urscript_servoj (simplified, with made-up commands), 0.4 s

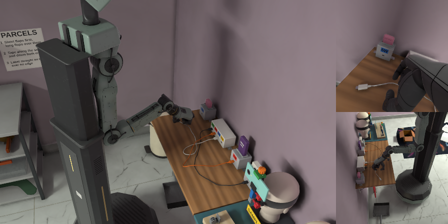R joints 15 -10 117 0 -66 27, 530 -86 53, 19 23 -95, 81 -59 2, 19, tips 22 30 129, 23 83 131, 8 53 89, -13 48 79. Torso joints 672. Base. Camera -644 -1002 1244, 60 53 -60, 67 -74 2
servoj([0.2674, -0.1676, 2.0364, 0.0031, -1.1445, 0.4636])
rq_move(214)
set_thumb([0.022, 0.030, 0.129])
set_index([0.023, 0.083, 0.131])
set_middle([0.008, 0.053, 0.089])
set_ring([-0.013, 0.048, 0.079])
set_torso([0.672])
set_base([0.000, 0.000, 0.0000])

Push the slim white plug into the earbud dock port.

servoj([0.1507, -0.1226, 1.9412, 0.0983, -1.1008, 0.3405])
rq_move(213)
set_thumb([0.022, 0.029, 0.129])
set_base([0.000, 0.000, 0.0001])
